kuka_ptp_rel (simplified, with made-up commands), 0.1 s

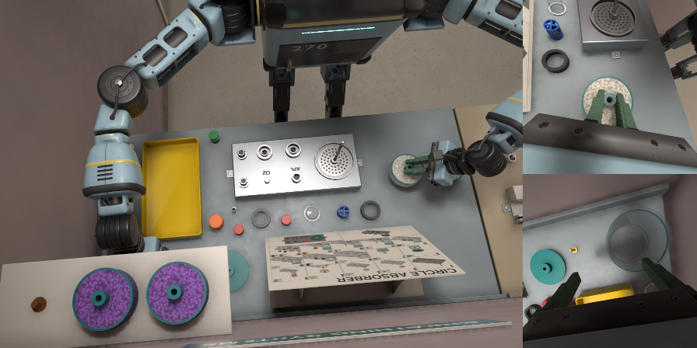R joints 114 53 -103 56 97 -69 3, 628 -513 124, 24 0 -97, 1 -100 0, 110. L joints 114 60 -115 107 -54 56 98, 407 216 70, -21 -58 -79, -94 34 0, 20. Torso joints 460. Base. Camera 736 -205 1133, -31 0 -95, 7 100 -2

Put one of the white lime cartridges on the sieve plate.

R: PTP_REL {A1 0.24, A2 0.08, A3 0.03, A4 0.15, A5 -0.05, A6 -0.11, A7 0.07}
L: PTP_REL {A1 2.87, A2 -0.70, A3 -0.19, A4 2.04, A5 0.56, A6 -0.06, A7 3.06}
L: GRIP(12.7)
SET_torso({t1 -0.8})
